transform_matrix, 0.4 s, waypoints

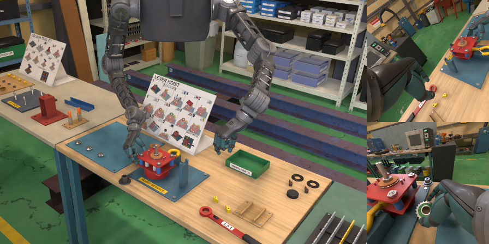R 420 -161 19, 42 48 -77, 74 -67 -1, 34, tips 15 13 124, 15 80 125, 6 43 74, -10 40 66. L 667 166 215, -1 0 -100, -32 95 1, 17, tips 15 -25 125, 15 -70 125, 6 -43 74, -10 -40 66. Base. Camera 1833 -68 947, -88 6 -46, 6 100 2
right matrix: 0.519 0.743 0.422 0.420 0.567 -0.669 0.481 -0.161 0.640 -0.011 -0.768 0.019; gripper: 0.034; thumb: 0.015 0.013 0.124; index: 0.015 0.080 0.125; middle: 0.006 0.043 0.074; ring: -0.010 0.040 0.066
left matrix: -0.947 -0.320 -0.007 0.667 -0.320 0.947 0.004 0.166 0.006 0.006 -1.000 0.215; gripper: 0.017; thumb: 0.015 -0.025 0.125; index: 0.015 -0.070 0.125; middle: 0.006 -0.043 0.074; ring: -0.010 -0.040 0.066
base: 0.000 0.000 0.000

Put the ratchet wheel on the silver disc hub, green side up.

right matrix: 0.519 0.744 0.422 0.420 0.568 -0.669 0.480 -0.161 0.639 -0.010 -0.769 0.017; gripper: 0.026; thumb: 0.015 0.019 0.124; index: 0.015 0.075 0.125
left matrix: -0.947 -0.320 -0.007 0.667 -0.320 0.947 0.003 0.165 0.006 0.006 -1.000 0.215; index: 0.015 -0.069 0.125; middle: 0.006 -0.044 0.074
